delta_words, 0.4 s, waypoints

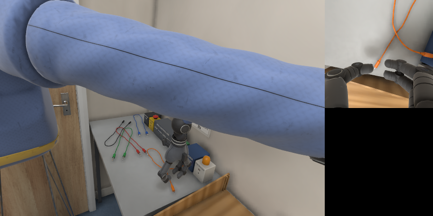R 95 554 574, -1 100 1, 77 0 64, 24, tips 0 -24 158, 15 22 159, -15 22 160. Base. Camera 612, 3 37 93, 100 -9 0

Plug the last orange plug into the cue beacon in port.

R right 4 down 17 near 6 tipnear 1 cw 11 tipright 1 close 1t500500501i500500501m500500501 B500500500
